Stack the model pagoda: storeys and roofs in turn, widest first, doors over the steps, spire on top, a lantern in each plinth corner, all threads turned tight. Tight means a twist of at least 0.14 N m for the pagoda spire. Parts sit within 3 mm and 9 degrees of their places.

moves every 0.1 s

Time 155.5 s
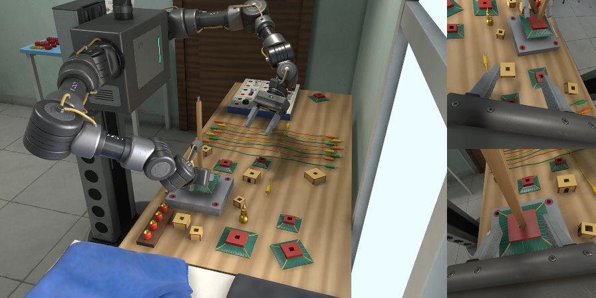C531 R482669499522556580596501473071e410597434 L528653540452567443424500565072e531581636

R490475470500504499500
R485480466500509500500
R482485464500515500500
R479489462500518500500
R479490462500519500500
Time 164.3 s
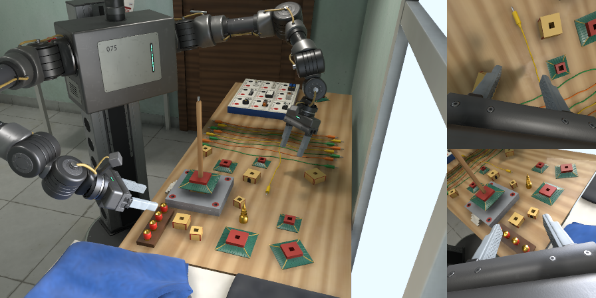C531 R455652448572556541549500413071e349590449 L559669531474595482442500581067e556579599

L537517490510508485500
L536515490509507485500
L534514490508507486500
L528511493506506488500e487513468
L520508495505504491500e491512479
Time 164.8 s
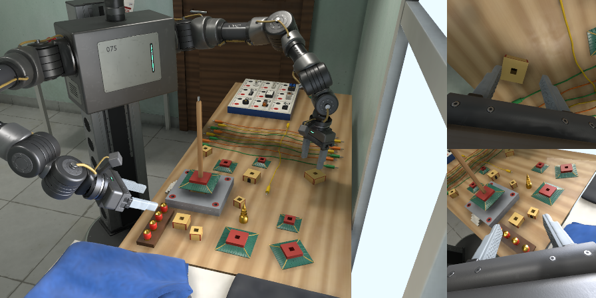C531 R455652448572556541549500413071e349590449 L575676526495600498452500588067e548582578

L511504498
L504502500501501497500
L501500500
hold
hold
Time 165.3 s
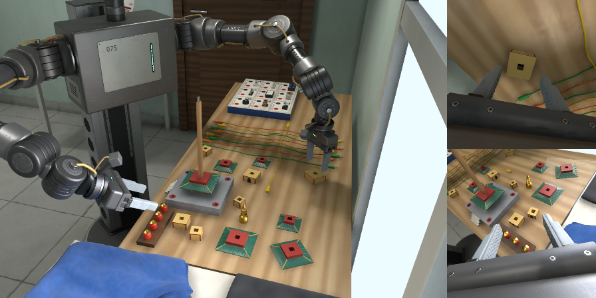C531 R455652448572556541549500413071e349590449 L578677525501600500454500589067e547584575

L500513499
L500524499
L500529499500499501500
L501524499
L500515500
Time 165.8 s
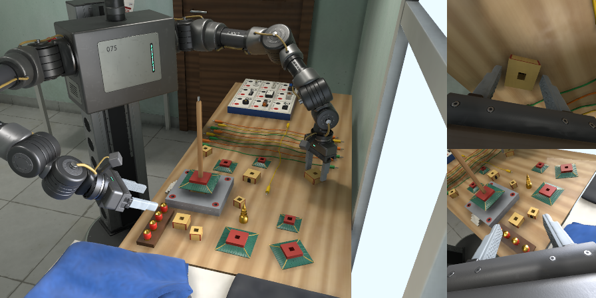C531 R455652448572556541549500413071e349590449 L578686525500600500454500589067e546591573

hold
hold
L499499500500500500460
L500500500500500500460
L500500500500500500460
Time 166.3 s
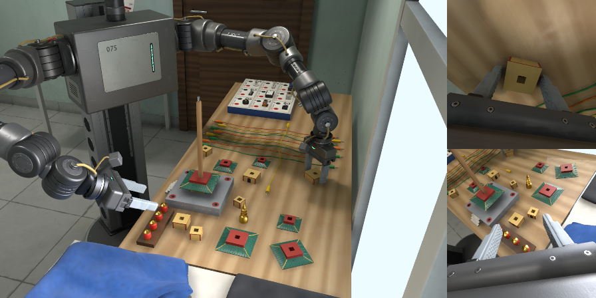C531 R455652448572556541549500413071e349590449 L578689525500600500453500588060e546592573

hold
L500499500500500500460
L500499500500500500490
L500500500500500500490
L500500500500500500490
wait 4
L500486500
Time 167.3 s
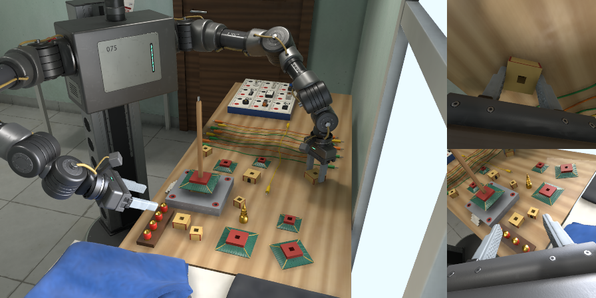C531 R455652448572556541549500413071e349590449 L578688525500600500453500589050e546592572

L499473500
L494464501500499500500
L485467503500497500500
L470479505500494500500
L456493507500491500500
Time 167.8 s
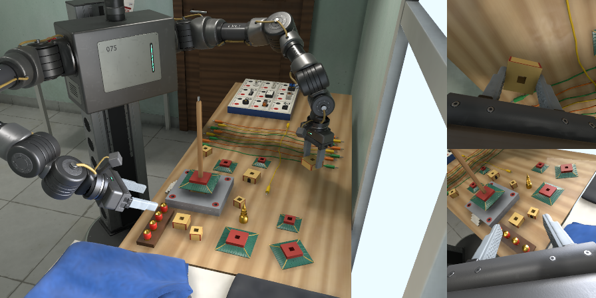C531 R455652448572556541549500413071e349590449 L572675525500600500450500586050e548581578

L446501508501489500500
L443503508501489500500
L443503508501489500500
L443504508500489500500
L442503508500488500500
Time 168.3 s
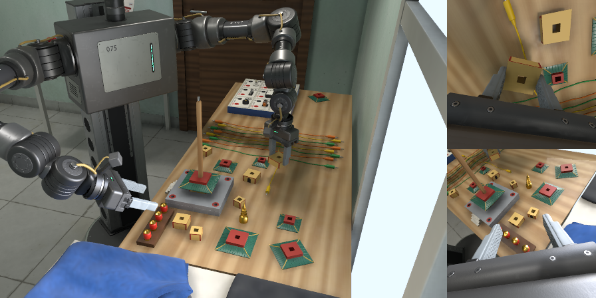C531 R455652448572556541549501413071e349590449 L544676530501600501434500575050e551580584

L443503508500488501500
L443502508500487501500
L442502509501487501500
L442501509501487500500e489500478
L443501508500487500500e485499474
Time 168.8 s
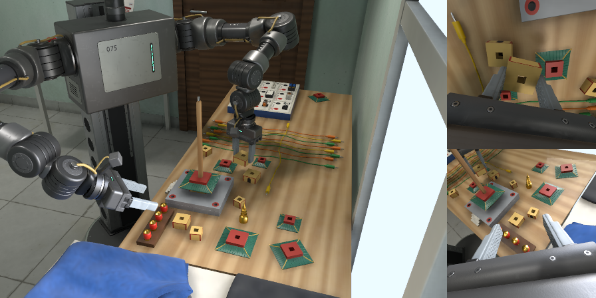C531 R455652448572556541549500413071e349590449 L515677534501600501419500559050e547581577

L443500508500486501500
L443500508500486501500
L443500508500486501500
L443502508500486500500
L446507508500486500500
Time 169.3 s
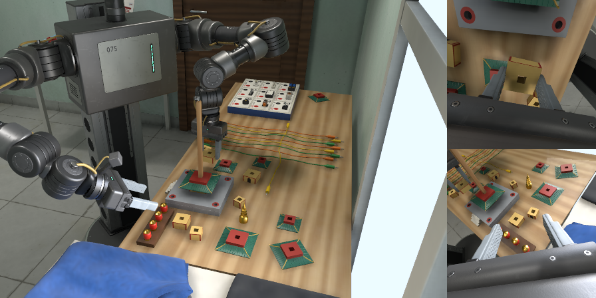C531 R455652448572556541549500413071e349590449 L486677538501600501408500538050e536583560

L452513507499488501500
L470519505499492501500
L489523502
L500521501e499516497
L501516500
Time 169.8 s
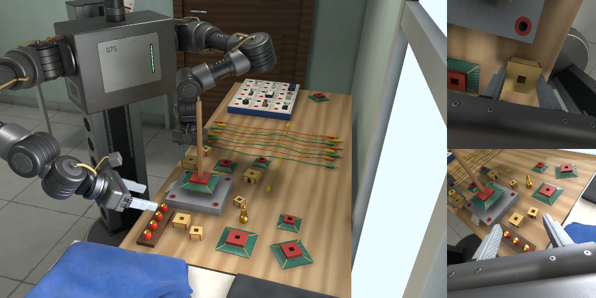C531 R455652448572556541549501413071e349590449 L473687541500600500404500527050e527592550

L500508500
hold
hold
hold
L501500500500500500517
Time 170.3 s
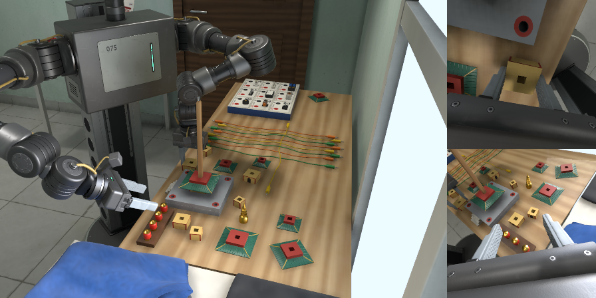C531 R455652448572556541549501413071e349590449 L473689540500600500404500527050e527593550

hold
L500500500
hold
L500498500
L500487500
L500475500500501500500
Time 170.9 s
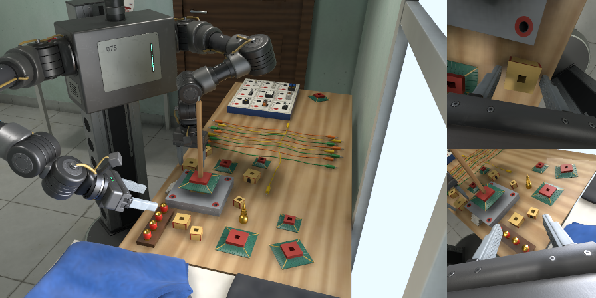C531 R455652448572556541549500413071e349590449 L473688540500600500404500527067e527591550

L500472500498504500500
L500477499496509501500
L500485498494513503500
L500492498493516504500
L501496498492517504500
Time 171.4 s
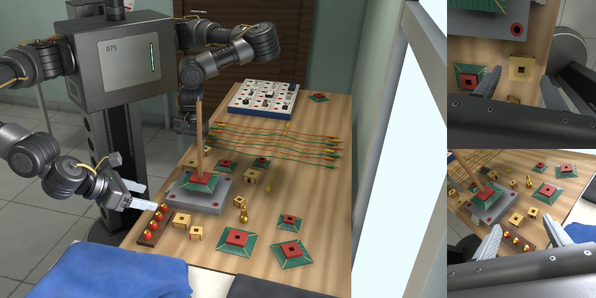C531 R455652448572556541549500413071e349590449 L473677540496600492410500543067e531584555

L500498498492517504500
L500499498492517505500
L499499499492517506500
L500499499493517506500
L499499499493517506500
